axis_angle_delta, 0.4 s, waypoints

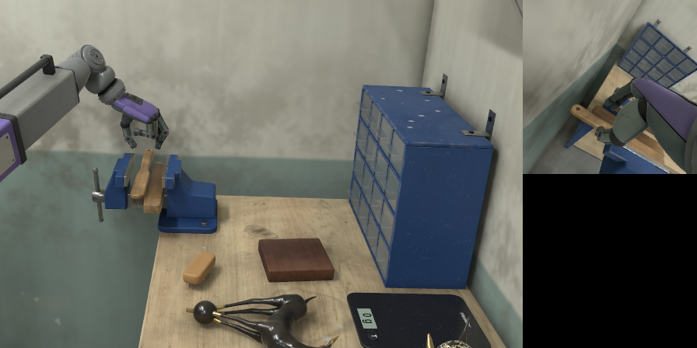R 757 217 1022, 14 4 -99, 70 -71 7, 42, tips 15 18 122, 24 75 123, 6 75 123, -9 32 79, -18 32 71. Camera -183 -943 1554, 71 60 -37, 67 -74 6

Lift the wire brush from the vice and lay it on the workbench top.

position: 0.0 -0.3 -4.2; rotation: 0.93 0.37 0.04 2.3; gripper: 3.9; thumb: 0.0 0.2 0.0; index: 0.0 -0.1 0.0; middle: 0.0 -0.1 0.0; ring: 0.0 -0.1 -0.2; little: 0.1 0.0 0.0
